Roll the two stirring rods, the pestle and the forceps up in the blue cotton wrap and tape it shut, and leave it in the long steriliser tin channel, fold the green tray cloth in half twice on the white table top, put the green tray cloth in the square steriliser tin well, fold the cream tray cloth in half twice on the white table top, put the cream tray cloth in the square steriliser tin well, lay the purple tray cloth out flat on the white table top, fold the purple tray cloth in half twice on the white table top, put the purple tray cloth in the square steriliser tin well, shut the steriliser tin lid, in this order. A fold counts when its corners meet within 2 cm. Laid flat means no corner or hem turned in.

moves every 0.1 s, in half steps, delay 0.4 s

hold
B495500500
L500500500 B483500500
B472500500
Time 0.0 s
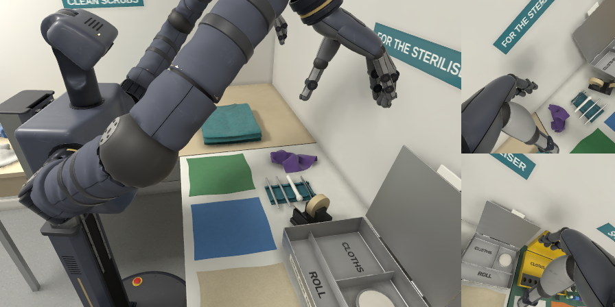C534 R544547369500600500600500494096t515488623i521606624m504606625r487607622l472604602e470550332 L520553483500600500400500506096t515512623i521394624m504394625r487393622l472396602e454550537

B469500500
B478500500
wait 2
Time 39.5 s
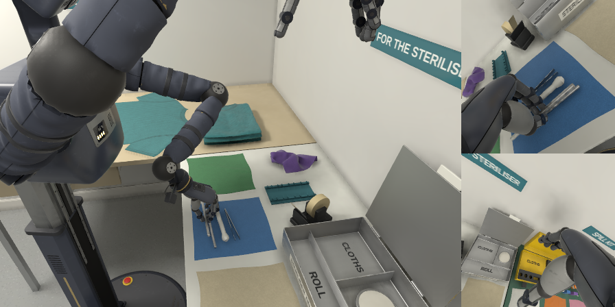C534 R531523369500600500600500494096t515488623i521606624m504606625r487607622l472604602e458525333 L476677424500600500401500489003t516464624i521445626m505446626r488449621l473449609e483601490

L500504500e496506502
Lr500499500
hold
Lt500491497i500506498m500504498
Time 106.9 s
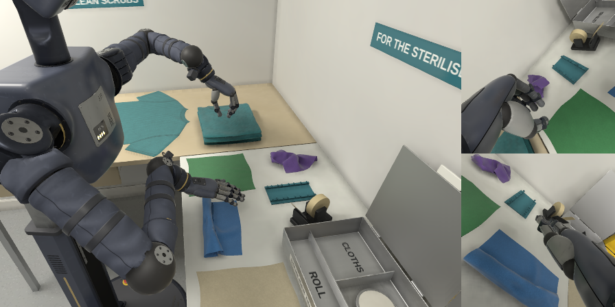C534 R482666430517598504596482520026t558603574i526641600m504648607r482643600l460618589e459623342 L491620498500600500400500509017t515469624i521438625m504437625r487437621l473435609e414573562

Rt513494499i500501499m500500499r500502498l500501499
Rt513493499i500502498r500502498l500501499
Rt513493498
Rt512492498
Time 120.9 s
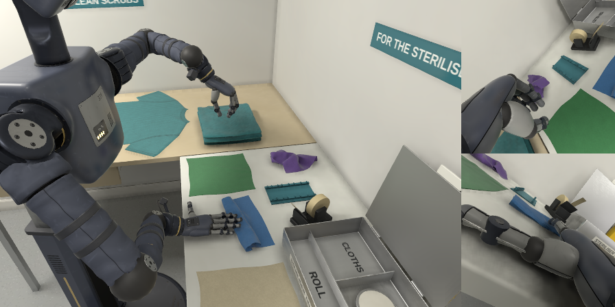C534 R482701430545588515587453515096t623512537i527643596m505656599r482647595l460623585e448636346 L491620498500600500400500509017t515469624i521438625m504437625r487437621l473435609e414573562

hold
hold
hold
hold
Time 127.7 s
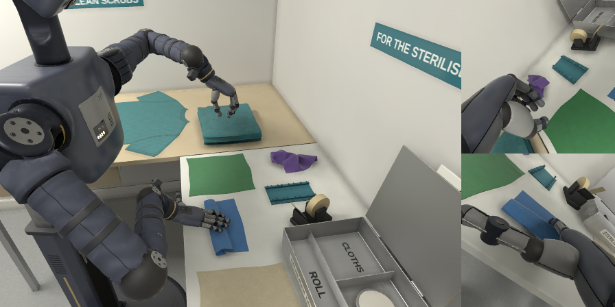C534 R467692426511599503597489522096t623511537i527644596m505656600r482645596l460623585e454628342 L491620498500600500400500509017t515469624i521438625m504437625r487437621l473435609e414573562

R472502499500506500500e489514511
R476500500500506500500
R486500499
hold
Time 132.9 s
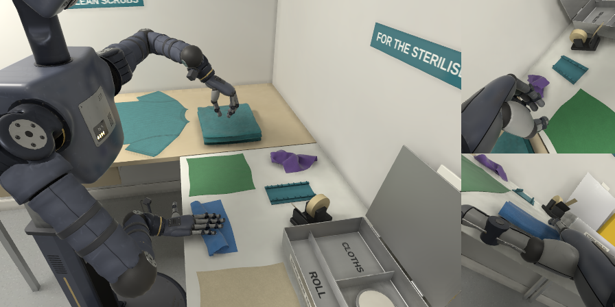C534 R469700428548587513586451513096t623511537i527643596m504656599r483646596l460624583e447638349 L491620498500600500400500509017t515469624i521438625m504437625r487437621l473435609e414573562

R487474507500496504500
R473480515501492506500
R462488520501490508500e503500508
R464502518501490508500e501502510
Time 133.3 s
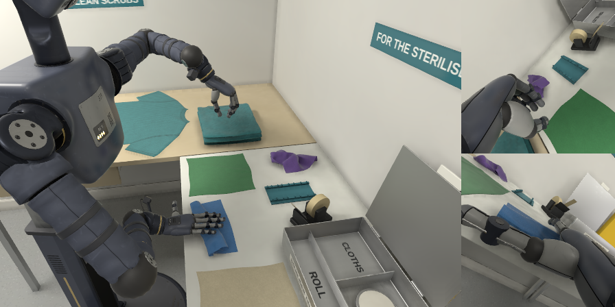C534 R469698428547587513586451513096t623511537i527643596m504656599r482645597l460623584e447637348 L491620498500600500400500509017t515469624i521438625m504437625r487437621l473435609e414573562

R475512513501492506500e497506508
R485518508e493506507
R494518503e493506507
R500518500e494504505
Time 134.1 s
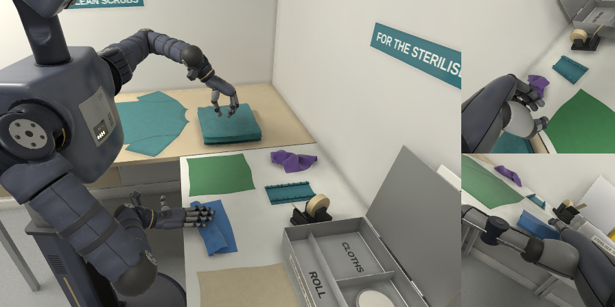C534 R459697434540590517588457520096t623511537i527643596m504656599r482645598l460623584e447638350 L491620498500600500400500509017t515469624i521438625m504437625r487437621l473435609e414573562

hold
hold
hold
hold
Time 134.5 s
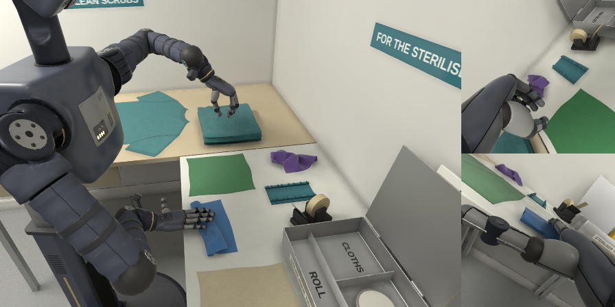C534 R459699434541590517588456520096t623511537i527643596m504657598r483649593l460623584e446638350 L491620498500600500400500509017t515469624i521438625m504437625r487437621l473435609e414573562

R506504501
R514504503500502502500
R521504504500504502500r499496505
R521504506l500499501
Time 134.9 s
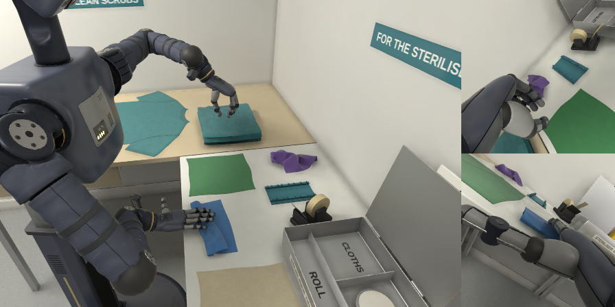C534 R459699434541590517588456520096t623511537i527643596m504657598r483649593l460623584e446638350 L491620498500600500400500509017t515469624i521438625m504437625r487437621l473435609e414573562

R521504506500504504500r499497504
R521504506e496502498
R521504504502502502500e491506495
R521504504502502502500r500498502e491506495
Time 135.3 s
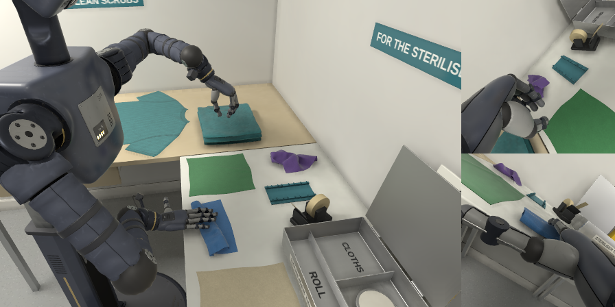C534 R462699434541590517588456519096t623511537i527643596m504657598r483648594l460624584e447638351 L491620498500600500400500509017t515469624i521438625m504437625r487437621l473435609e414573562

R522504504500504504500
R522504504r500498502
R523504506500502502500
R521504506500502502500
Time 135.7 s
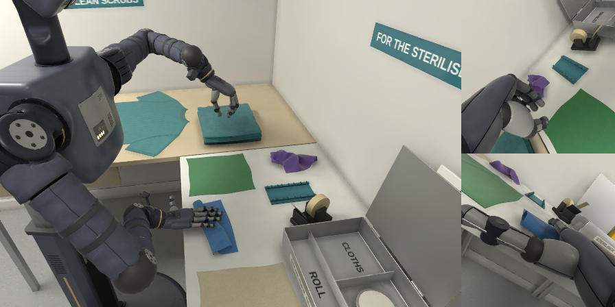C534 R466699436542589516588456517096t623511537i527643596m504657598r483647595l460624583e446639351 L491620498500600500400500509017t515469624i521438625m504437625r487437621l473435609e414573562

R521502506502502502500
R522504504502504502500
R522504504
R521504506500502504500
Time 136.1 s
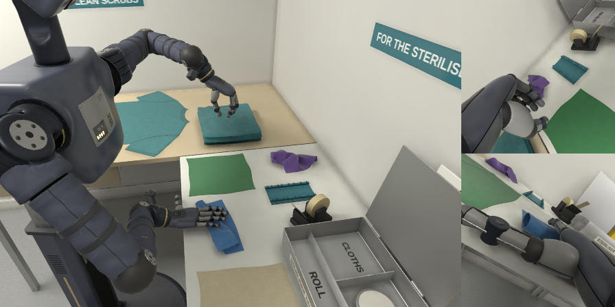C534 R471700437542590515588456515096t623511537i527643596m504657598r483646595l460624583e446639352 L491620498500600500400500509017t515469624i521438625m504437625r487437621l473435609e414573562

R523502506500502504500
R523504506500502502500e511494509
R521504506500502502500e511494509
R519504504500502504500e507496507
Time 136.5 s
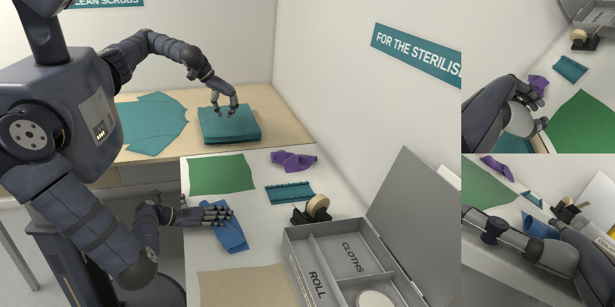C534 R475700438543589514589456513096t623511537i527643596m504657598r483646595l460624583e447639354 L491620498500600500400500509017t515469624i521438625m504437625r487437621l473435609e414573562

hold
R504504500
hold
hold
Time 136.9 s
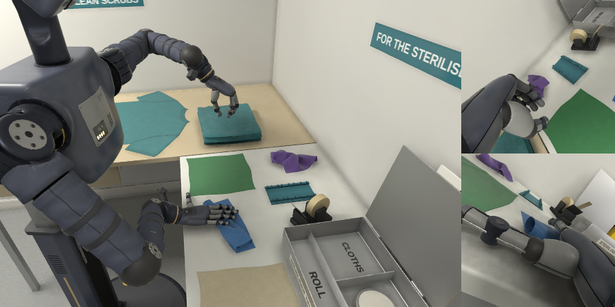C534 R479700439543589513589456512096t623511537i527643596m504657598r483647595l460624583e448638356 L491620498500600500400500509017t515469624i521438625m504437625r487437621l473435609e414573562

hold
hold
hold
hold
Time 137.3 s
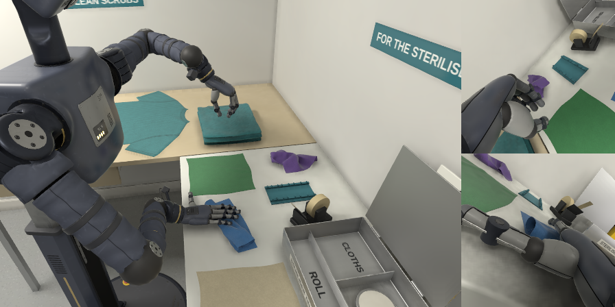C534 R480700440542590513589456511096t623511537i527643596m504657598r483647595l460624583e449638356 L491620498500600500400500509017t515469624i521438625m504437625r487437621l473435609e414573562

hold
hold
hold
hold
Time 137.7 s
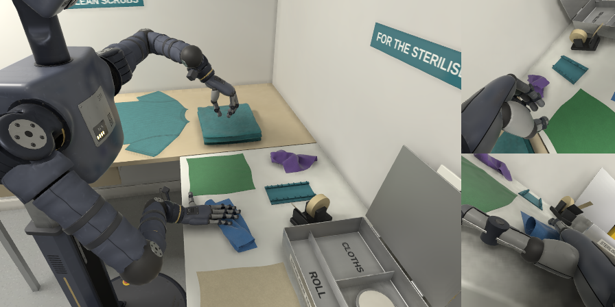C534 R481700440542590513589456511096t623511537i527643596m504657598r483647595l460624583e449638356 L491620498500600500400500509017t515469624i521438625m504437625r487437621l473435609e414573562

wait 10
R494504499
R485502495
R479502496500502502500
R478504496
R478504496
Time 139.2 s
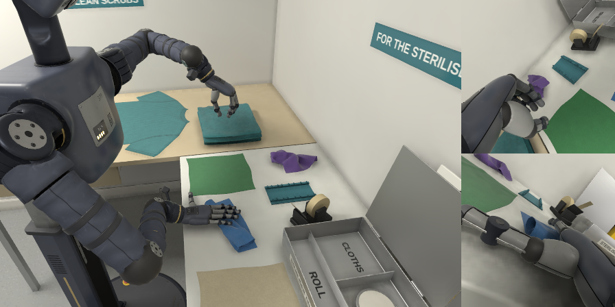C534 R481700440542590513589456511096t623511537i527643596m504657598r483647595l460624583e449638356 L491620498500600500400500509017t515469624i521438625m504437625r487437621l473435609e414573562

R477504494
R477504494
R477504494l500499502e496502498
R479504494
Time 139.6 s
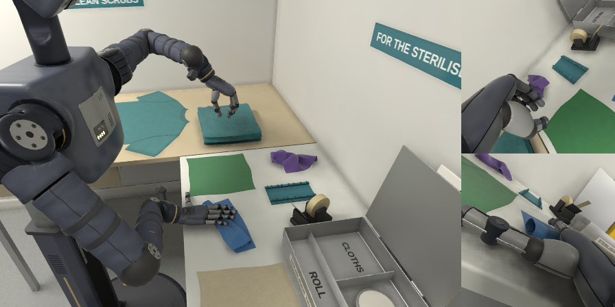C534 R477700439542590512589456511096t623511537i527643596m504657598r483647595l460624584e447639356 L491620498500600500400500509017t515469624i521438625m504437625r487437621l473435609e414573562

R479502496
R478504496l500499501
R478504496r499498503l500500499
R477504494500502502500r498498503
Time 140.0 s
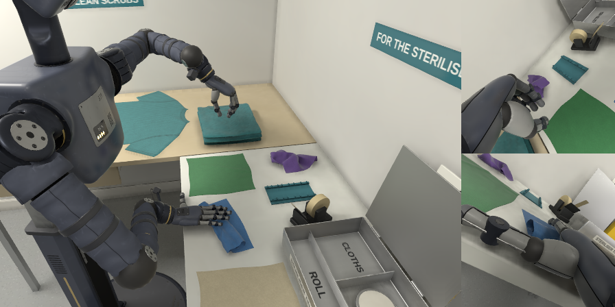C534 R472700438543590512589456511096t623511537i527643596m504657598r483647594l460624583e445640355 L491620498500600500400500509017t515469624i521438625m504437625r487437621l473435609e414573562

R477502494r497497504l500499501
R479502496r499496505
R479502496r501496505e483510494
R479504496r502496505e477512490
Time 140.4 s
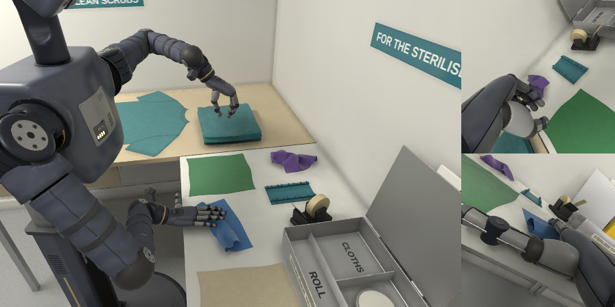C534 R468700438543590512589456511096t623511537i527643596m504657598r483649592l460624584e444641355 L491620498500600500400500509017t515469624i521438625m504437625r487437621l473435609e414573562

R481504496r502496505e477512490
R488502497i500499502
hold
hold
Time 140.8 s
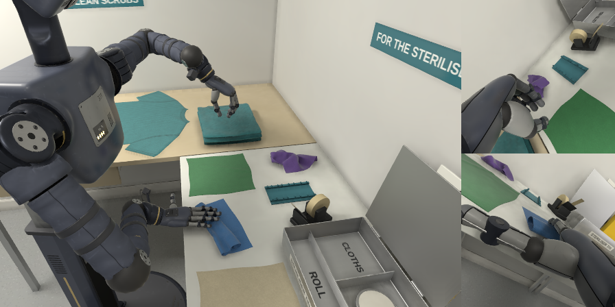C534 R464699437543590512589456510096t623511537i527644596m504657597r481649592l460623585e441643354 L491620498500600500400500509017t515469624i521438625m504437625r487437621l473435609e414573562

Ri500499501
hold
hold
hold
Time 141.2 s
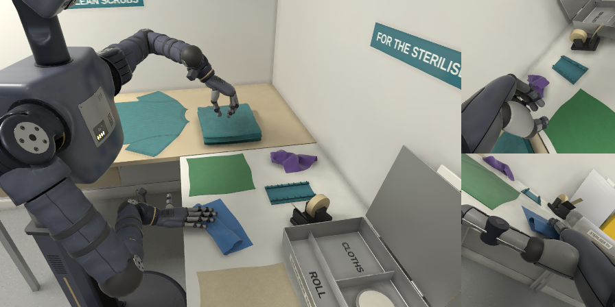C534 R461699437543590512589456510096t623511537i527645595m504658597r482646595l460623585e438644353 L491620498500600500400500509017t515469624i521438625m504437625r487437621l473435609e414573562

hold
hold
hold
hold
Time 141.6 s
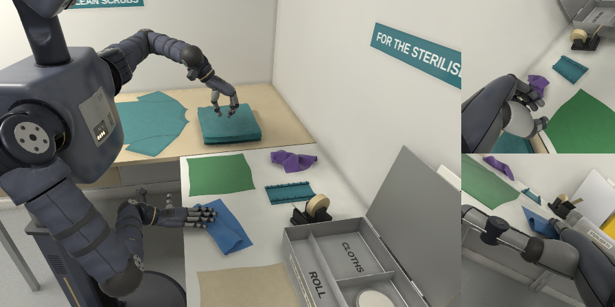C534 R461699437543590512589456510096t623511537i527645595m504658597r482646595l460623585e438644353 L491620498500600500400500509017t515469624i521438625m504437625r487437621l473435609e414573562

hold
hold
hold
hold
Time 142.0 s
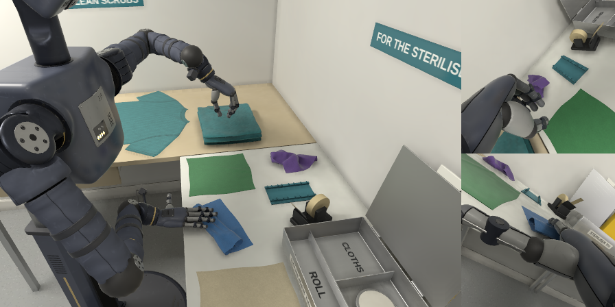C534 R461699437542590512589456510096t623511537i527645595m505658597r482646595l460623585e438644353 L491620498500600500400500509017t515469624i521438625m504437625r487437621l473435609e414573562

hold
hold
hold
hold
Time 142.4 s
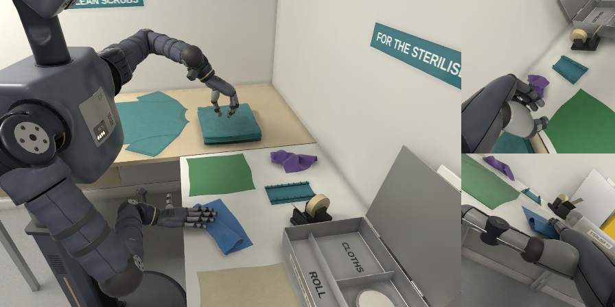C534 R461699437542590512589456510096t623511537i527645595m505658597r482646595l460623585e438644353 L491620498500600500400500509017t515469624i521438625m504437625r487437621l473435609e414573562

R500490500
R502476498500500502500
R508462495500498502500r500499501
R517456488498496504500
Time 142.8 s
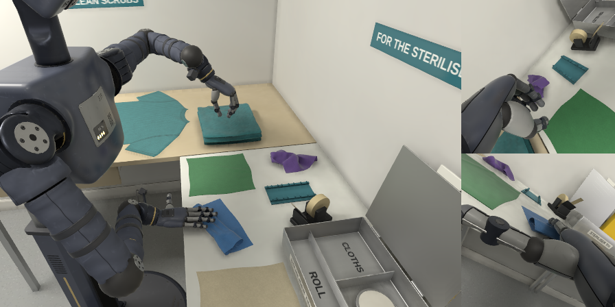C534 R461699437542590512589456510096t623511537i527645595m505658597r482646595l460623585e438644353 L491620498500600500400500509017t515469624i521438625m504437625r487437621l473435609e414573562

R536454476495490511500e542462459
R555454464491484513500e554444442
R564454457491482515500e554434434
R566454455492480517500e549426433
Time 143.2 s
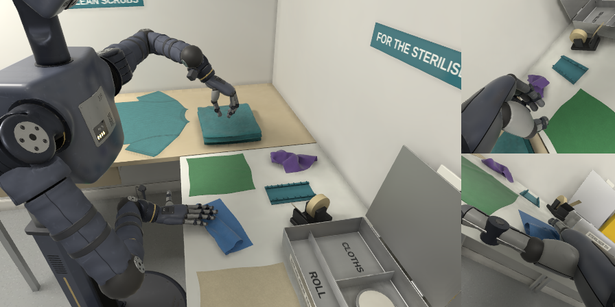C534 R462695436542590512590457510096t623511537i527644596m504657598r483645597l460623585e439643351 L491620498500600500400500509017t515469624i521438625m504437625r487437621l473435609e414573562

R564452457492480517500e546420435
R564454457492480517500e540414442
R564456457490480517500e535412446
R564456459491482515500e527414453
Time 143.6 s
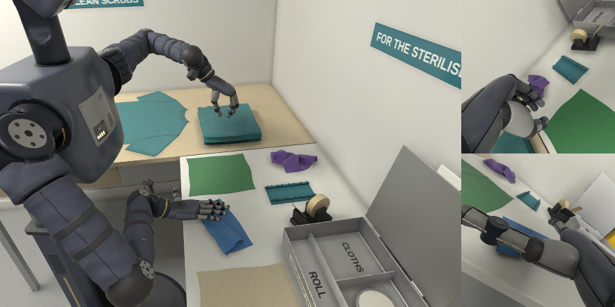C534 R472685429532594511592467522096t623511537i527644596m504657598r482645597l460623585e449632340 L491620498500600500400500509017t515469624i521438625m504437625r487437621l473435609e414573562

R557460464493484513500
R547466469493486513500
R534476476495490511500
R522484484497494506500
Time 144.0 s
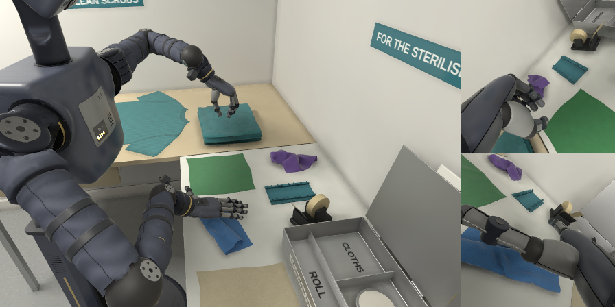C534 R485675419518598508590481538096t623511537i527644596m504657598r482645597l460623585e458614326 L491620498500600500400500509017t515469624i521438625m504437625r487437621l473435609e414573562

R511492491
hold
R500500500
hold
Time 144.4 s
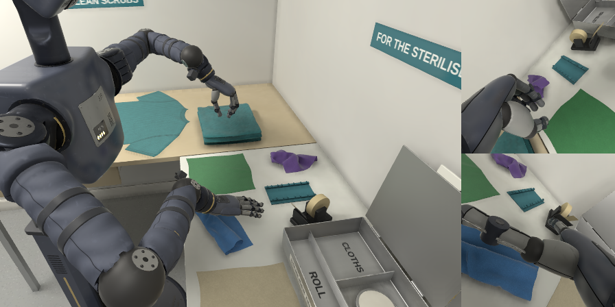C534 R495668412508600505587491548096t623511537i527644596m504657598r482645597l460623585e461599320 L491620498500600500400500509017t515469624i521438625m504437625r487437621l473435609e414573562

Ri500499501
Rt496494515i499495506m500499502r500500501
Rt480482545i497489512m500491510r501494506l501499501
Rt455476565i495474521m500470523r503483515l503497504
Rt427480565i495472520m500461523r504477518l507491510
Rt412494543m500463515r504472516l510483515
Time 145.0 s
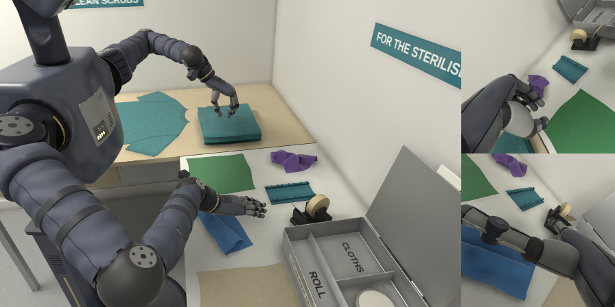C534 R497667411506600504587492549096t623511537i527643597m504657598r482645597l460623585e462598319 L491620498500600500400500509017t515469624i521438625m504437625r487437621l473435609e414573562

Ri499485507m500477506r502480510l508488511
Rm500489502r501486505
Rt489502501l502498502
Rt496507502i500491502m500494500r500493501l502494504 L500502498t500503500i500496500m500496500r500496500l500496500
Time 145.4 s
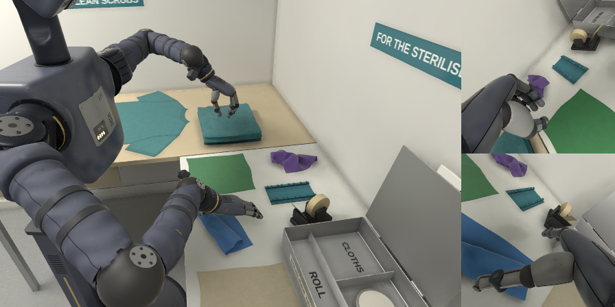C534 R497667411507600504587492549096t566485611i522617619m504623622r486626614l465617592e462598319 L491620498500600500400500509017t515469624i521438625m504437625r487437621l473435609e414573562

R502500500500498500500t498515502i500483502m500487500r500487501l501489506 L497512490500498500500
R506500499500496500500t499515501r500487500 L494524481500496500500t500503500
R510502497498494502500t500511500i500488500m500488500r500488500l500493504 L491540469500492500500l500499500
R514504497498492504500t500509499i500490499m500488500r500489500l501493503 L490550461500490500500
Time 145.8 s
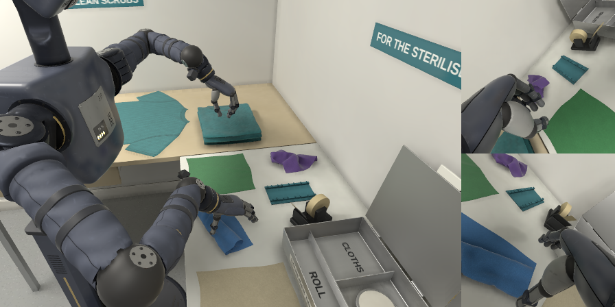C534 R497667411506600504587492549096t517488623i521606624m504607625r487608621l471607601e462598319 L491620498500600500400500509017t515469624i521438625m504437625r487437621l473435609e414573562

R516504496498492504500t500511500i500490500m500488500r500488500l501491503 L495536472500494500500
R516504496496492502500t500511500i500488500m500488500r500488500l500488502 L499514488
R508502499t500511500i500488500m500488500r500488500l500488501
Rt500509500i500488500m500488500r500488500l500489500
